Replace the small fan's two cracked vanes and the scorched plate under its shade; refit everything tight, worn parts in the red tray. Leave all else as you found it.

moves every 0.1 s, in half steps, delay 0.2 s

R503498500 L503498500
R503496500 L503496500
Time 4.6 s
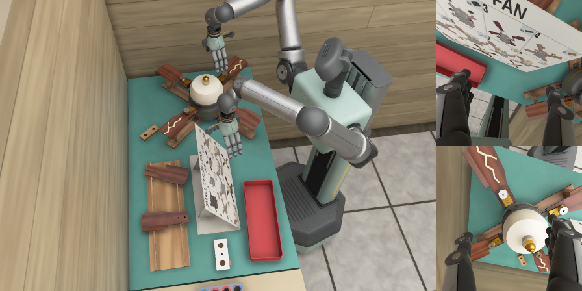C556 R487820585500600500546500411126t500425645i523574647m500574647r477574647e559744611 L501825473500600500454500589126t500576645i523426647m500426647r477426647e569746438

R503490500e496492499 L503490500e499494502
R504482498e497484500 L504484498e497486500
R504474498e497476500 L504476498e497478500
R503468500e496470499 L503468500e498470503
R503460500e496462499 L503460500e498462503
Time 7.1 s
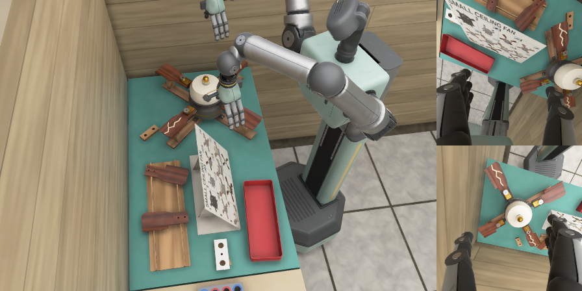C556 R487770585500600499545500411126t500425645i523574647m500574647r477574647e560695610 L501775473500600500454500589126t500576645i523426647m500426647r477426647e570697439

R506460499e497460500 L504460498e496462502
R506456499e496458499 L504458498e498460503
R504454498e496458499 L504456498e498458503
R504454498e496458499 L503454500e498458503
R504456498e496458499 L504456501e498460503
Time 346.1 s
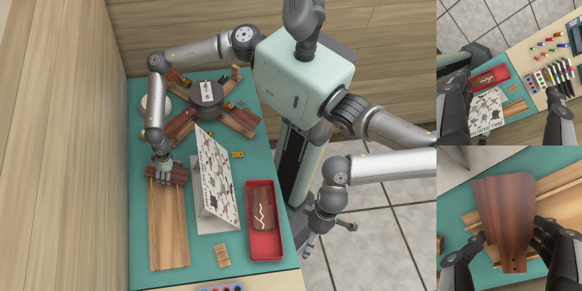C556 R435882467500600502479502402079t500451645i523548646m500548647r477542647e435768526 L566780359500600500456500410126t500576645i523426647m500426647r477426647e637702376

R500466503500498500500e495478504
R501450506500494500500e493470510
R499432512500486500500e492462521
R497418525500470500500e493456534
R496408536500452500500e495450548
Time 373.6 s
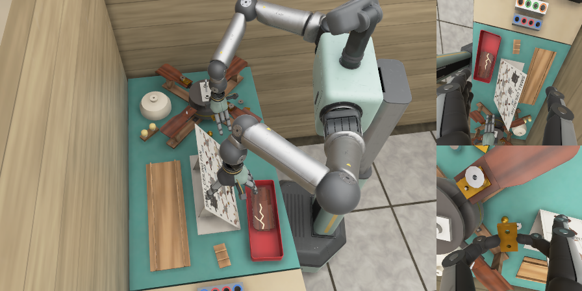C556 R486850525499600503549504413024t500477629i523584643m500519630r477587641e522744578 L504780393500600501404500474126t500576645i523426647m500426647r477426647e564702352

R394498527505464504500
R397502520505466504500
R406502511502470504500
R420504504502476504500
R443504501502484504500
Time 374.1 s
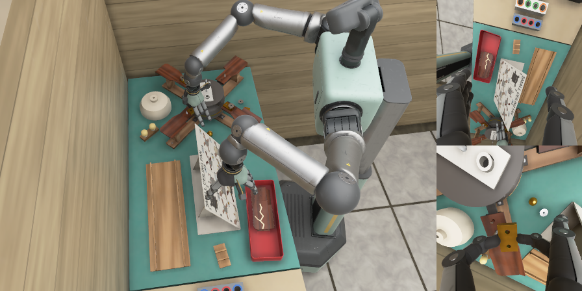C556 R458851532495600505573507432024t500477629i523584643m500519630r477587641e517743565 L504781393500600501404500474126t500576645i523426647m500426647r477426647e564702352

R466500500502490504500
R487498501
hold
hold
R503498502
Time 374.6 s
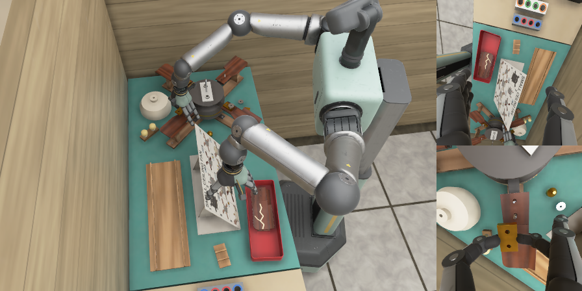C556 R449851531493600506578509438024t500477629i523584643m500519630r477587641e515745557 L504781393500600501404500474126t500576645i523426647m500426647r477426647e564702352

R505500504
R518502513498500499500
R532506523496500495500
R539506531496500495500
R539508528496500495500
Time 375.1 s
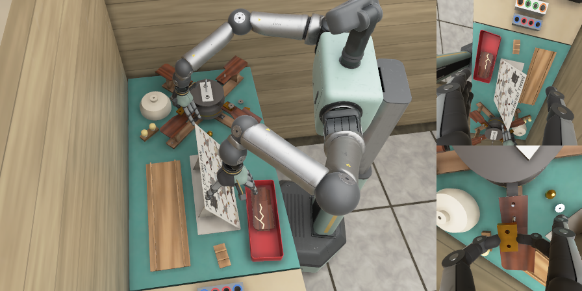C556 R452852534494600505578508438024t500477629i523584643m500519630r477587641e515745561 L504781393500600501404500474126t500576645i523426647m500426647r477426647e564702352

R528506520
R515504511498500496500
R506500505
hold
hold
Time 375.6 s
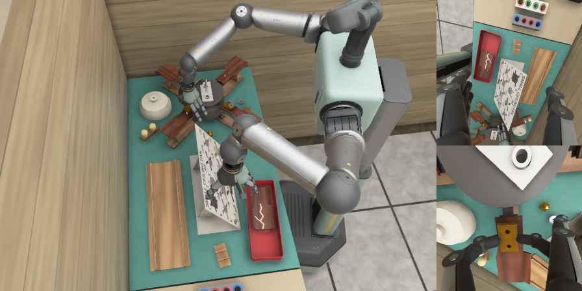C556 R457854538497600503579504438024t500477629i523584643m500519630r477587641e517745567 L504780394500600501404500474126t500576645i523426647m500426647r477426647e564702352

hold
hold
R503500502
R503504500
R503504500
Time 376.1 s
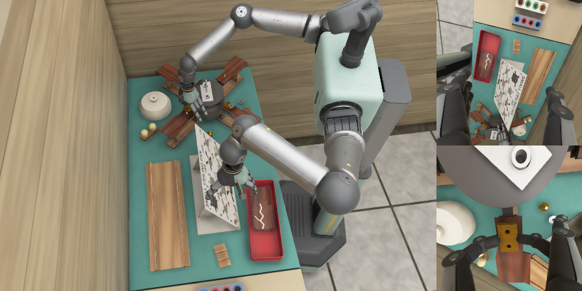C556 R458854538498600503579504438024t500477629i523584643m500519630r477587641e517746567 L504780393500600501404500474126t500576645i523426647m500426647r477426647e564702352

R503502502
R503502502
R503502502
R503502502499498502500
R502502501
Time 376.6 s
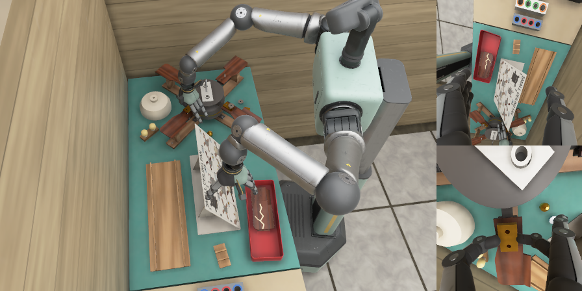C556 R458856538498600503579504438024t500477629i523584643m500519630r477587641e517747567 L504780393500600501404500474126t500576645i523426647m500426647r477426647e564702352

hold
hold
hold
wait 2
R503502502501502498500
R503506500
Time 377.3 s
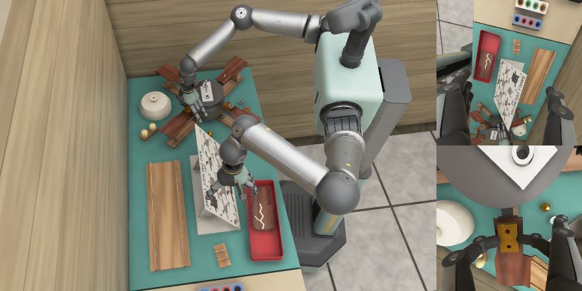C556 R457856538497600503579504439024t500477629i523584643m500519630r477587641e517747567 L504780393500600501404500474126t500576645i523426647m500426647r477426647e564702352

R503508500503500500500
R502508501
R503504502
R504502501
R504502501
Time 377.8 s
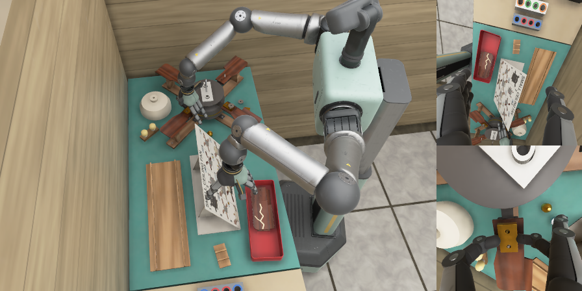C556 R457858538498600504579504438024t500477629i523584643m500519630r477587641e517748565 L504781393500600501404500474126t500576645i523426647m500426647r477426647e564702352

R503502502
R503504502
R503504502
R503502502
R503502502
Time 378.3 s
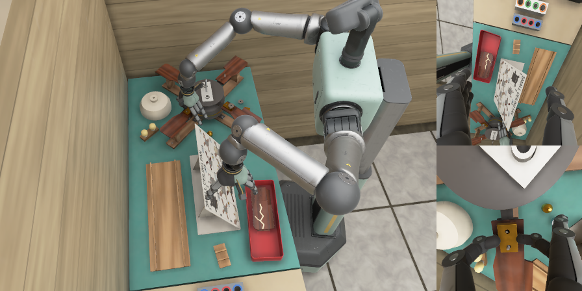C556 R457860538498600504579504439024t500477629i523584643m500518630r477587641e517749564 L504781393500600501404500474126t500576645i523426647m500426647r477426647e564702351

hold
hold
hold
R503496502t500504498i500502499m500493497r500501500
R503494502t500500499i500501500m500499500
Rt500499500m500501500
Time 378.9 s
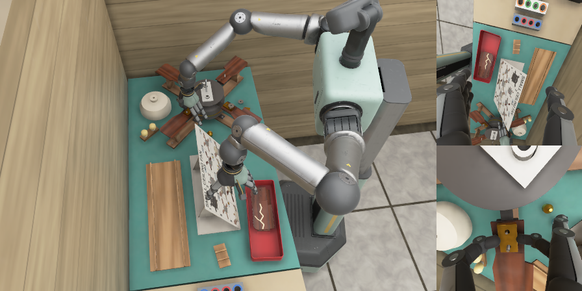C556 R457860538498600504579504439024t500477629i523584643m500518630r477587641e517750564 L504780393500600501404500474126t500576645i523426647m500426647r477426647e564702351

hold
Rt500499500i500499500m500501499
Rt500498500i500501500m500502500r500501500
Rt500495500i500502499m500505500r500501499
Rt500496500i500504498m500505500r500504497
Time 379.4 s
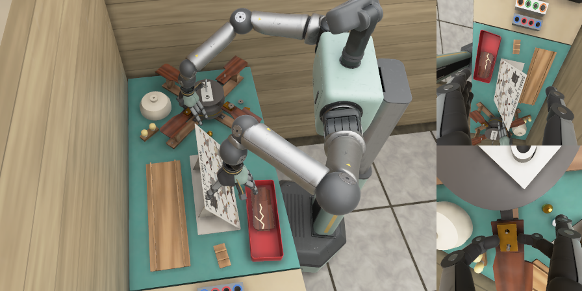C556 R457860538498600504579504438027t500475629i523584643m500520630r477589640e517749564 L504780393500600501404500474126t500576645i523426647m500426647r477426647e564702352

Rt500498500i500511493r500508494
Ri500508495m500502500r500509493
Rt500501500i500511491r500513490
hold
R502494501i500508493
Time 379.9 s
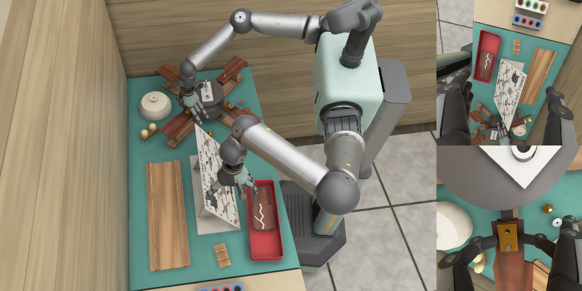C556 R457860538498600504579504438035t500472628i523593637m500525630r477592638e517749564 L504780393500600501404500474126t500576645i523426647m500426647r477426647e564702352

R502486501
R506470502r500502498e498478503
R512454501e505468511
R523452502498498499500t500498500m500502500r500502498e506464522
R542460503498494499500
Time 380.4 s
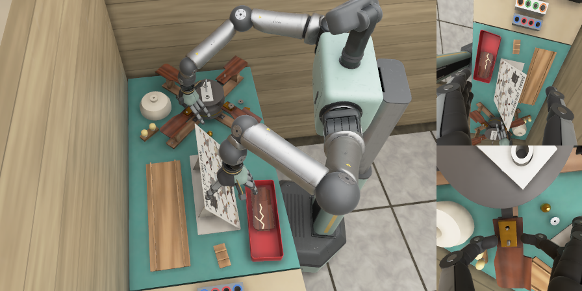C556 R458856538498600504579504439034t500473628i523602630m500525630r477601631e517747565 L504781393500600501404500474126t500576645i523426647m500426647r477426647e564702352

R567474506498488499500
R586486507498484499500
R601496511498482496500
R610500515498480496500
R610500522497480498500
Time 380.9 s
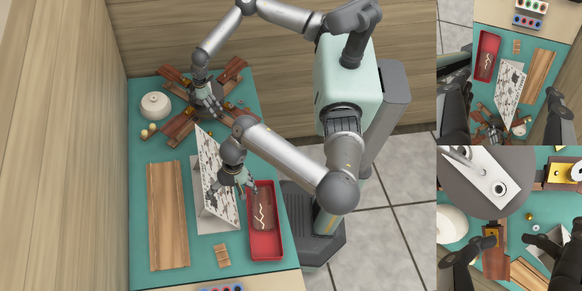C556 R476848539498600503585503448038t500471628i523602629m500527630r477601631e524738581 L504780393500600501404500474126t500576645i523426647m500426647r477426647e564702352

R609500527497480498500e544490562
R610502532498480496500e549496562
R606504537498480496500e555518564
R604516543498480496500e563530567
R601532548498480496500e566540562
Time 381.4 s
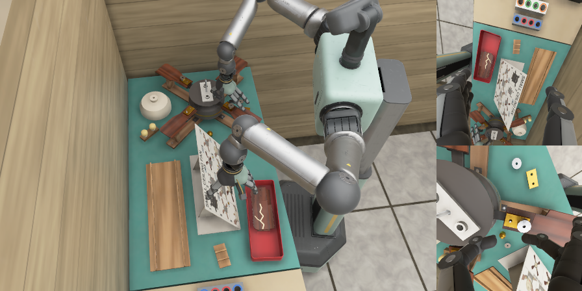C556 R502848545499600501593501463038t500471628i523602629m500527630r477601631e534736596 L504780393500600501404500474126t500576645i523426647m500426647r477426647e564702352

R592550547500482497500e564550556
R579564544500484497500e557552544
R559576535498488499500e546556528
R538582522498492499500e527554514
R521576512
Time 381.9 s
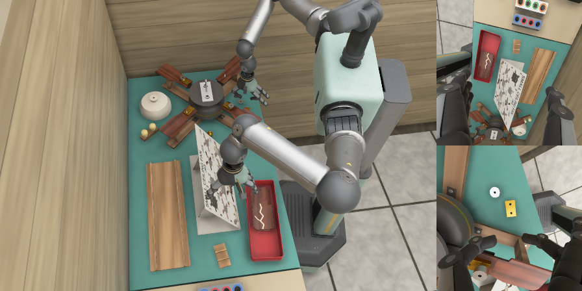C556 R527863559501600500598499480038t500471628i523602629m500527630r477601631e554750614 L504780394500600500404500474126t500576645i523426647m500426647r477426647e564702352

R508566506500498500500
R504550501
R503532500
R502516501
hold
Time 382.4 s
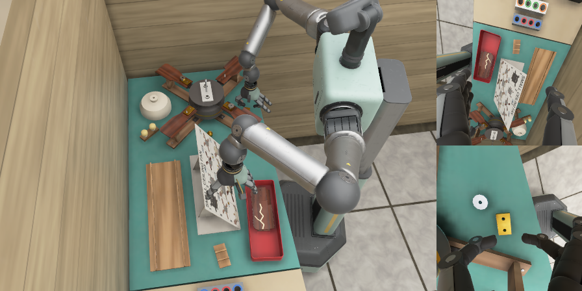C556 R530879560502600500598498482038t500471628i523602629m500527630r477601631e554759613 L504780394500600500404500474126t500576645i523426647m500426647r477426647e564702352

hold
R501498498
hold
R496506502
R490518507
R488528506
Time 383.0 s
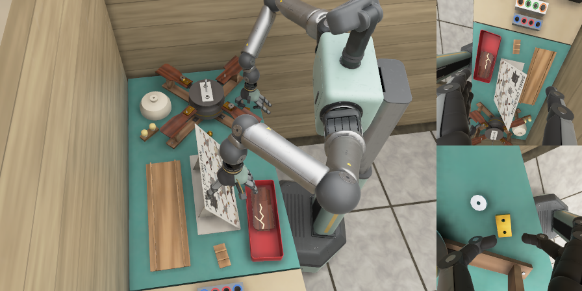C556 R530880560502600500598498482038t500471628i523602629m500527630r477601631e554760612 L504780394500600500404500474126t500576645i523426647m500426647r477426647e564702352

R494530505
R499526502
R503518500
R503512500
hold
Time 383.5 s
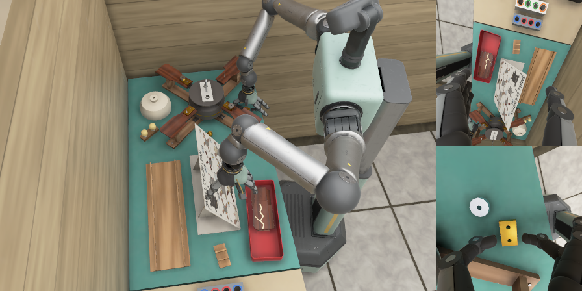C556 R527887562502600499598498482038t500471628i523602629m500527630r477601631e552763610 L504780394500600500404500474126t500576645i523426647m500426647r477426647e564702352

hold
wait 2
R502500501
R502502501
R502504501
R500504500
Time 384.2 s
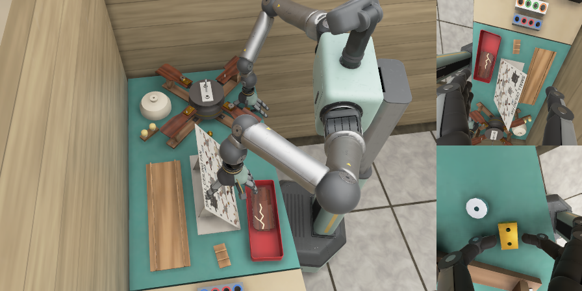C556 R527888562502600500598498482038t500471628i523602629m500527630r477601631e552764610 L504780394500600500404500474126t500576645i523426647m500426647r477426647e564702352

R500504500
R503504500e501508498
R503504500e507514500
R503504500e507514500
R502504501
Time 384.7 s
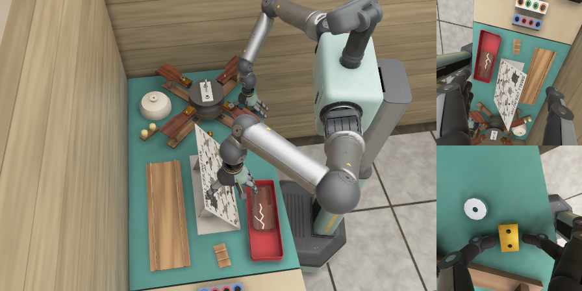C556 R527890561502600500598498482038t500471628i523602629m500527630r477601631e551765610 L504780394500600500404500474126t500576645i523426647m500426647r477426647e564702352

R502498501t500500501
hold
hold
hold
hold
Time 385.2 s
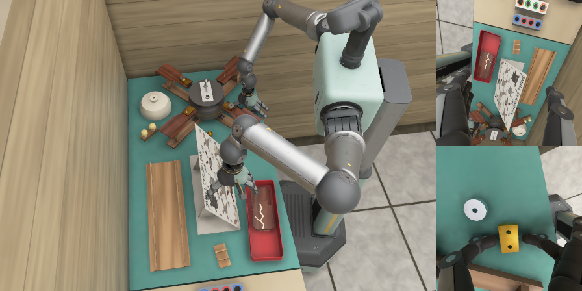C556 R527890562502600500598498482038t500472629i523602629m500527630r477601631e553767610 L504780394500600500404500474126t500576645i523426647m500426647r477426647e564702352

hold
R503500500
R503504500
R503506500t500501500m500499500r500502498
R503506500t500505500m500495500
R503504500t500508501m500492501
Rt500511501m500489501
Rm500489501
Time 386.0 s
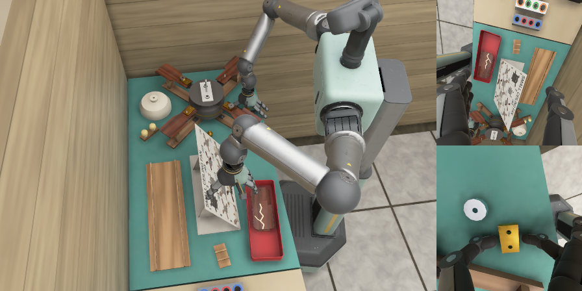C556 R527890562501600500598499482034t500473628i523602629m500525630r477600631e553767610 L504780393500600501404500474126t500576645i523426647m500426647r477426647e564702352

Rt500497500m500499499
Rt500499498i500497503m500493496r500500499
R503504500t500502497i500494505m500489494r500497502
R502502501t500505497i500494505m500488494r500494504
Rt500507498i500494505m500487495r500495504
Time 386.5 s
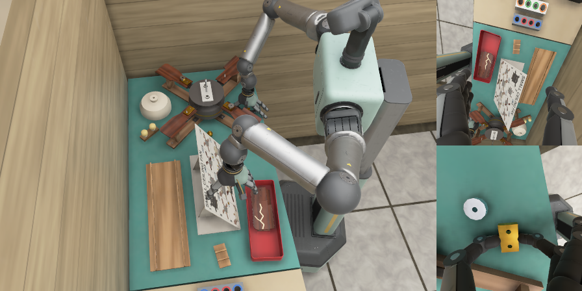C556 R527890561502600500598498482026t500477628i523601630m500520630r477598633e553767610 L504780393500600501404500474126t500576645i523426647m500426647r477426647e564702352

R502502501t500508498i500494505r500497503
Ri500493505r500496502
Rt500507498i500493505r500496503
R502504501r500493504
Ri500495503
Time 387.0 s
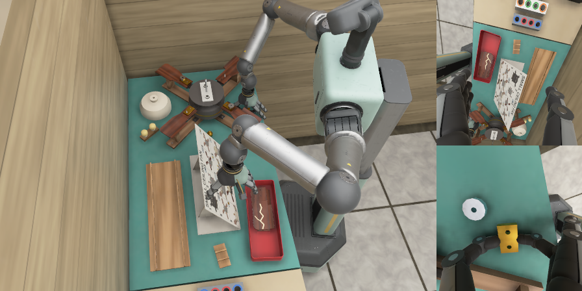C556 R527890561502600500598498482024t500477628i523591638m500519630r477593637e553767610 L504780393500600500404500474126t500576645i523426647m500426647r477426647e564702352

hold
hold
R500500500i500498501r500493504
R500498500
R499494502i500498501m500487494r500493504
R499490502
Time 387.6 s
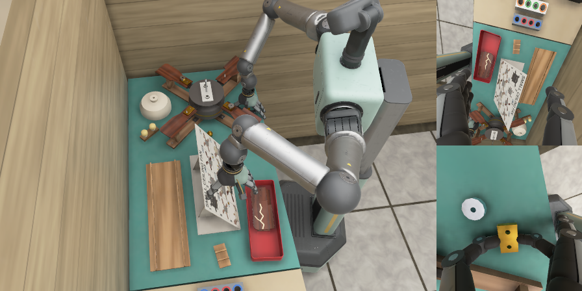C556 R528890561502600499598498482024t500477628i523584642m500519630r477591638e553767610 L504780394500600500404500474126t500576645i523426647m500426647r477426647e564702352

R499486502
R497482500t500508497i500498501r500493504
R500480500
R503476500i500498501r500493504
R503460500r500494503
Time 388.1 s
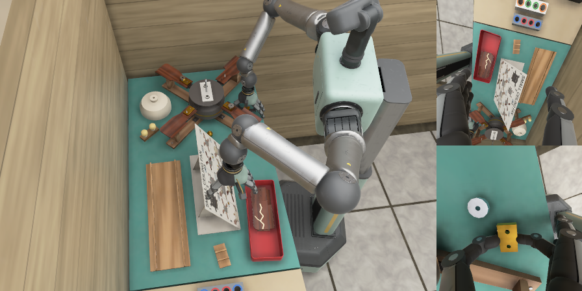C556 R527887562502600500598498482024t500477629i523582643m500518630r477584642e554765611 L504780394500600500404500474126t500576645i523426647m500426647r477426647e564702352

R502442501
R500426500
R498416503500502500500
R485410511502508501500
R468412521502514504500e512456511
